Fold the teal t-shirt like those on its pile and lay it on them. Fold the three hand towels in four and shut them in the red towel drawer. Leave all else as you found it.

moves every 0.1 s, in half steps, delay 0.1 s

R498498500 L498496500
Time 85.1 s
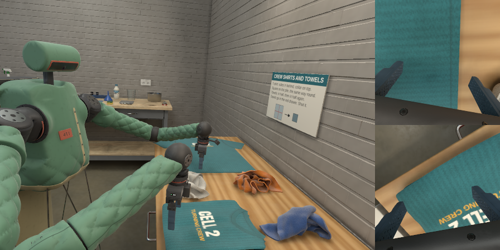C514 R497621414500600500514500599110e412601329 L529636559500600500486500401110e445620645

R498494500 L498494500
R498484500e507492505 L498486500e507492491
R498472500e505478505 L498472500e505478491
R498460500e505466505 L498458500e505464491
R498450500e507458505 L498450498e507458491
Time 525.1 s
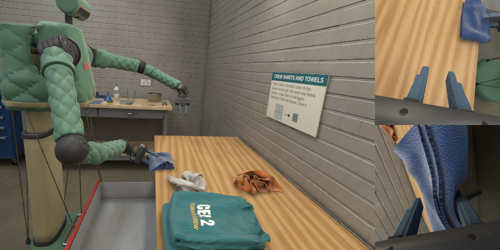C514 R460640574590541513459591494051e395580447 L496583663508582443401500486030e393502766

R496480499
R496484499
hold
R502496500
R508498501
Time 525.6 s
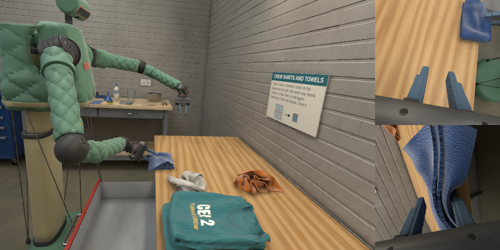C514 R460637574590541513459591494040e395579446 L496583663508582443401500486030e393502766

R512498500
R516498501e518496509
R518498501
R512498502
R504498499
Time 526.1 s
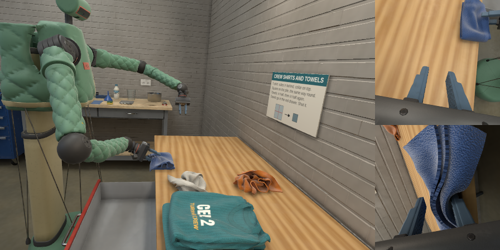C514 R464637574590541513459591494040e397578447 L496583663508582443401500486030e393502766

hold
hold
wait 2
R498502498500500498489
R496506499500500498478
R494506499
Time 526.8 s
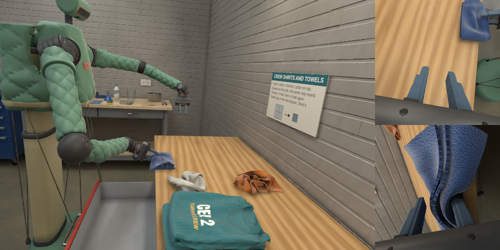C514 R465637574590541513460591494036e397578448 L496583663508582443401500486030e393502766

R496504499
hold
R498500498
R498498498500500500491
R498498498500500500491
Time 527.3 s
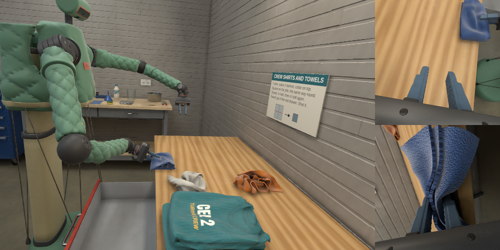C514 R464638574590540513460591494019e396579448 L496583663508582443401500486030e393502766

R498498498500500500494
R498498498500500500494
R498498498500500500495
R498498498500500502495
R498498498500500502495
hold
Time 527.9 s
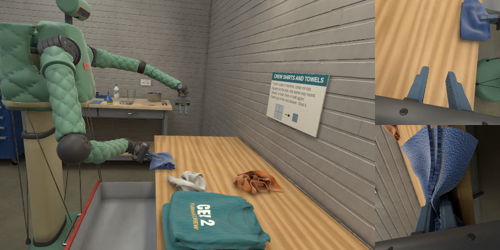C514 R464638574590541513460591494009e396579448 L496583663508582443401500486030e393502766

hold
R500482500500500502500
R500466500499500506500
R500458498499500508500
R500460498499500508500
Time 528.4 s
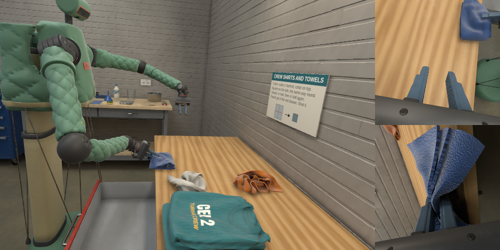C514 R464634574589543513457590494009e397578447 L496583663508582443401500486030e393502766

R500460498499500508500e521482495
R498460498499500508500e524480496
R498460498499500508500
R500462498499500508500
R498476500499500506500
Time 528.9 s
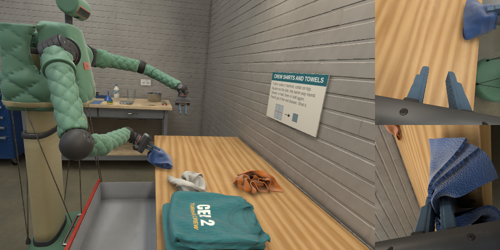C514 R464624574586549513452587493009e400573445 L496583663508582443401500486030e393502766

R498490500
hold
hold
hold
hold
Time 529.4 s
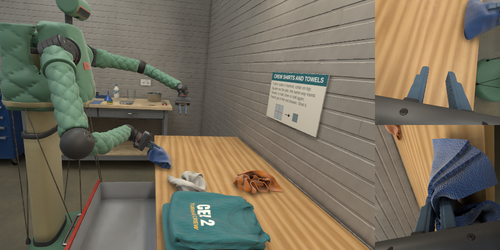C514 R464622574586550513451587493009e401572444 L496583663508582443401500486030e393502766

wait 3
R495468497498500512500 L497498496496500501500
R493438495496500525500 L499498496492498499500
R491424491495500531500 L499500496489498498500
R488432488495500531500e537458492 L501500496489500498500
R488440486497500529500e535458492 L501498496489500498500
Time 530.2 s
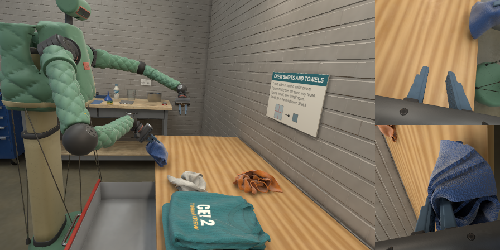C514 R463611573577563512438578491009e405567443 L497584662509578438401500485030e392504767

R487448484497500529500e531460493 L501498496491500497500
R487462482495500531500 L499500496491500497500
R485476480495502531500 L499500494489500498500
R483490472498510523500 L499500494490498500500
R482498462501518516500 L501498494489498498500
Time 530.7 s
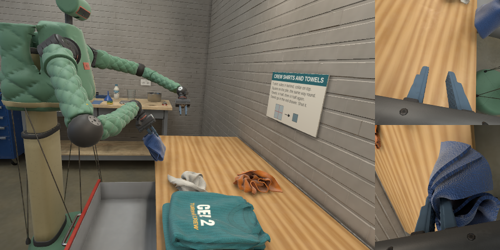C514 R460601569559581508420559489009e411558440 L497584662511572432401500485030e390508767

R478500449500522514500 L501498494489500498500
R474500437500522512500 L499498496489500498500
R470500428502522512500 L499500496489500498500
R471500420502524512500 L499500496489500498500
R468500414500524514500 L501500494490500500500
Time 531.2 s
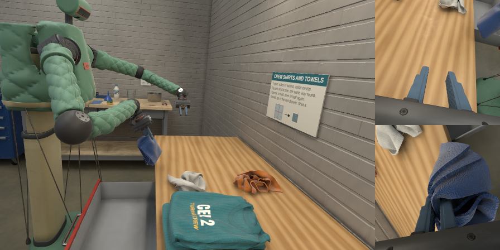C514 R454601554550586499414550505009e405553432 L498585661512565425401501485030e388513767

R467500408500524514500e457444444 L501500494490500500500
R469500406502524512500e454434443 L501498496489500498500
R471502407502524512500 L500500498491498497500
R474500411502524512500 L502498498491498497500
R476498411502524512500 L501500496489500498500
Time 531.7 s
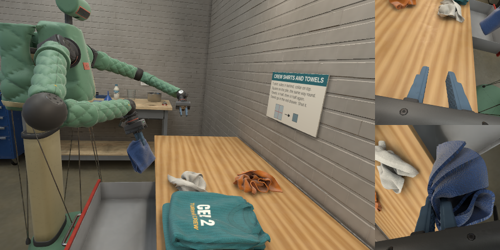C514 R447602530540591490412541523009e392537417 L499585660513558420401500484030e387518767

R478500412502524510500 L499500496489500498500e505522491
R484500415503526508500 L500500498489500498500
R484502415505526505500 L500500498489500498500
R484504413505526505500 L500500498490500500500
R483502409505528505500 L502498498490498500500
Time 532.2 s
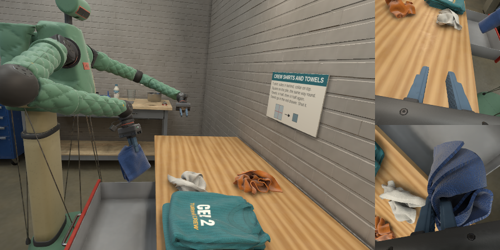C514 R442603507531594485417534543009e378518406 L499586659514550415401500484030e385523767

R486502411505528505500 L500500498489498498500
R488504411503526504500 L500498498489500498500
R487506409503526504500 L500500500489500498500
R487506409505526505500 L502498500489500498500
R489506407505528505500 L500500500489500498500
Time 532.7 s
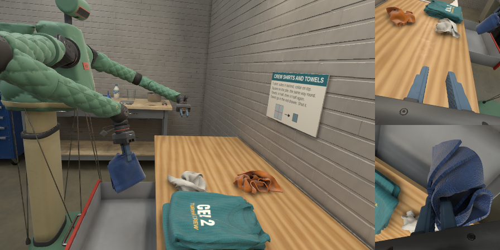C514 R439605483523596482428529562009e366496400 L500586658515542411401500483030e384528766

R490506411505526505500 L500498500489500498500
R492508412505526503500 L500500500489500498500
R494508412503526504500 L500500500489500498500e500536486
R494508412503528506500 L500500498489498498500e495544485
R495508420505528505500 L500500498490498500500
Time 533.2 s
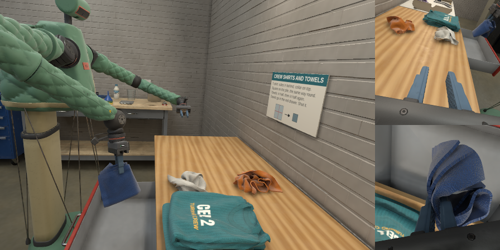C514 R438608460515597481442524578009e358479398 L501587658516534407401500483030e382535764

R497510419505526503500 L500500498490500500500e497542482
R500512423504522501500e490492500 L500500500489500498500
R502514423502520502500e492500499 L500500500489500498500e497544480
R502518425502518502500 L500498500489500498500
R500524427502518502500 L498500498489500498500e497544478
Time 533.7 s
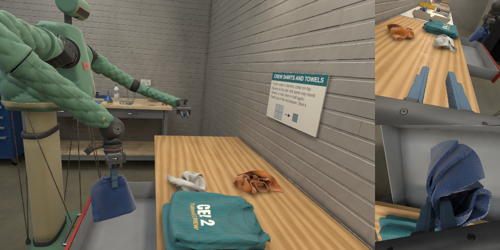C514 R438612438508598482459519589009e354473399 L501587657517525405401500483030e380544761

R503528429502518500500 L500498500489498498500
R502532427504518499500 L500500500488498498500e496544476
R503532431504516499500 L502498502489500498500e498544474
R503534431502516502500 L500500500489500498500
R504536435502518502500 L500498498489500498500e500538476
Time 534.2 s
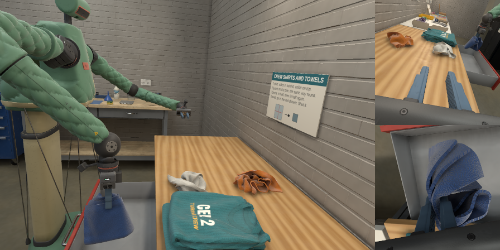C514 R439621419505599485471516594009e355474398 L502588656517516403402500482030e377554757

R503540433502518500500 L498500500490500500500e500540474
R506540434502518500500 L500500500490500500500
R504540439502516500500 L500498500489500498500e500536474
R502524463502510500500
hold
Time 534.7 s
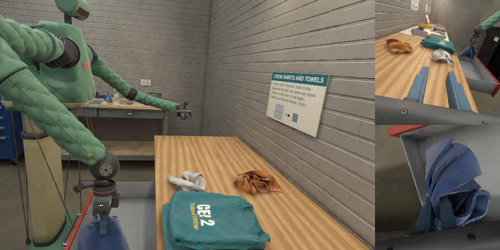C514 R441632402502599486484514598009e358481398 L503588656517507402402500482030e375562753

hold
R496494503
hold
hold
R498496502 L498498502
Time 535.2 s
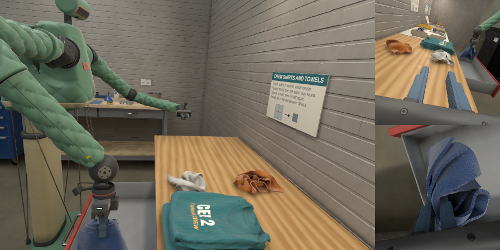C514 R441633402502599486485514598009e358481398 L502588656517507402402500482030e375564752

R499496504 L499498504
hold
hold
hold
hold
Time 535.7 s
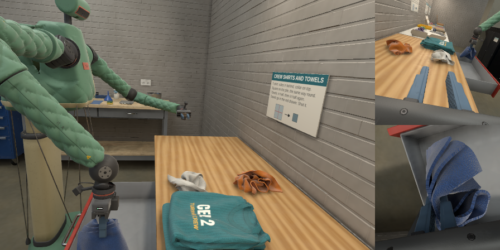C514 R441633402502599486485514598009e358482398 L503588656517507402402500482030e375563752

hold
hold
hold
hold
hold
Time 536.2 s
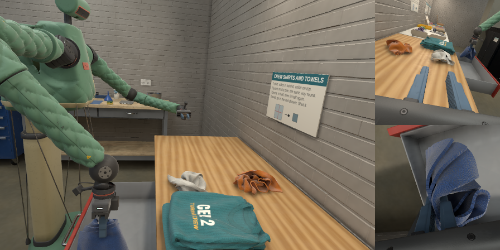C514 R441633402502599486485514598009e358482398 L503588656517507402402500482030e375563752

hold
hold
hold
hold
hold
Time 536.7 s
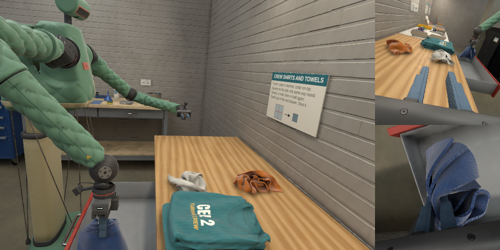C514 R441633402502599486485514598009e358482398 L503588656517507402402500482030e375563752

hold
hold
hold
hold
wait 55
R493496542510502500500
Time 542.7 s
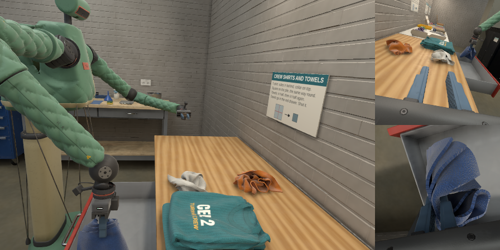C514 R441633402502599486485514598009e358482398 L503588656517507402402500482030e375563752

R486496579521504503500
R485496594527502504500
R486496587529500503500
R485498581529500503500
R486498575529502503500
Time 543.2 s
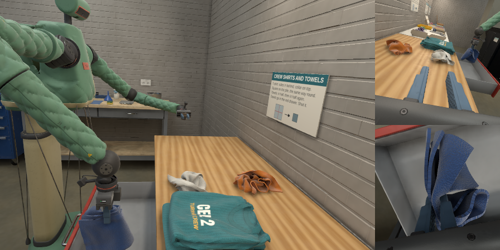C514 R439633421499600505485495599009e358481398 L503588656517507402402500482030e375563752

R488498565529502503500
R491498556529500503500
R491498546527500504500
R492498540527500504500
R493500532529500503500
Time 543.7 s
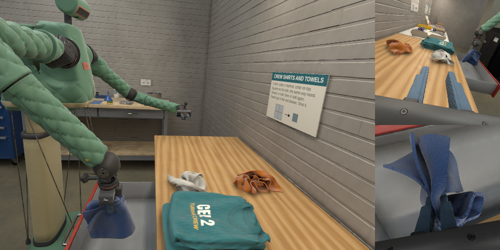C514 R436633436496596528487472595009e359483398 L503588656517507402402500482030e375563752

R494502523529500503500
R496508511523500504500
R499514504519500503500
R500526498519500503500
R501534494518500501500
